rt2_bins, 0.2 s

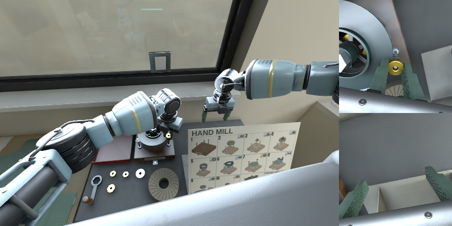R 486 -320 961, -2 -1 -100, -12 -99 1, 97. L 465 -89 922, 0 0 -100, -61 -79 0, 23. Base. Head -12 45. Camera 107 -17 1435, 69 -15 -71, -21 -98 0

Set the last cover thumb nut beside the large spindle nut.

0 128 128 128 128 128 128 31 128 128 128 128 128 138 222 128 128 128 128 128
